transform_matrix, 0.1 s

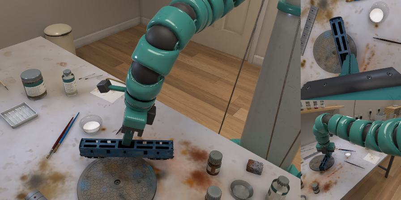R 702 -161 87, 16 -19 -97, -76 -65 0, 2. Camera 1011 201 569, -59 -54 -60, -68 73 0
matrix: 0.632 -0.758 0.163 0.702 -0.733 -0.653 -0.193 -0.161 0.252 0.003 -0.968 0.087; gripper: 0.002

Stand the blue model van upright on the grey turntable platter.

matrix: 0.730 -0.654 0.201 0.732 -0.633 -0.757 -0.165 -0.153 0.260 -0.006 -0.966 0.084; gripper: 0.000
